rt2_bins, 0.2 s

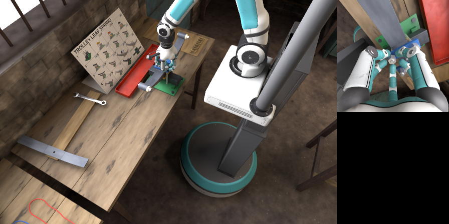R 438 43 1021, 0 0 -100, 10 -100 0, 30, tips 0 -23 146, 22 -7 147, 14 18 146, -13 18 146, -22 -7 146. Base. Camera 30 793 1923, 25 -47 -85, -88 -47 0

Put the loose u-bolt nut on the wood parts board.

0 127 129 128 128 128 47 207 128 128 128 128 128 128 128 128 128 128 128 128 128 128 128 128 128 128
